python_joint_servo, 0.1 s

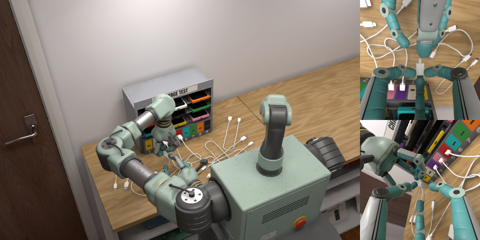R joints 27 1 -81 108 -26 -100 -82, 463 108 98, 99 14 -4, -3 -7 -100, 44, tips 0 -30 147, 26 15 146, -26 15 146. L joints 82 24 -84 91 121 -119 53, 530 116 97, 0 7 -100, -61 79 5, 13, tips 0 18 134, 15 -9 132, -7 -4 130. Torso joints 392. Base. Camera -544 495 1253, 69 -30 -66, -42 -91 -3
right.servo_j([0.469, 0.024, -1.410, 1.889, -0.459, -1.743, -1.439])
right.gripper.move(0.044)
right.move_thumb(0.000, -0.030, 0.147)
right.move_index(0.026, 0.015, 0.146)
right.move_middle(-0.026, 0.015, 0.146)
left.servo_j([1.438, 0.426, -1.463, 1.583, 2.118, -2.075, 0.931])
left.gripper.move(0.013)
left.move_thumb(0.000, 0.018, 0.134)
left.move_index(0.015, -0.009, 0.132)
left.move_middle(-0.007, -0.004, 0.130)
torso.move(0.392)
base.move(0.000, 0.000, 0.000)

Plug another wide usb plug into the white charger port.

right.servo_j([0.489, 0.033, -1.429, 1.830, -0.518, -1.704, -1.376])
right.gripper.move(0.040)
right.move_thumb(0.000, -0.026, 0.147)
right.move_index(0.023, 0.013, 0.146)
right.move_middle(-0.024, 0.013, 0.146)
left.gripper.move(0.000)
left.move_thumb(0.000, 0.013, 0.131)
left.move_index(0.011, -0.004, 0.129)
